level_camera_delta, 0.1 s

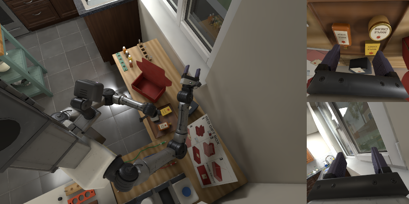R 210 861 608, 28 -40 87, 94 30 -16, 60. L -5 1219 435, 29 96 5, -20 1 98, 78. Base. Camera 1333, -3 91 42, 100 3 0

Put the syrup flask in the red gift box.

R488520515482497495500 L525501456501484501500 B500500500
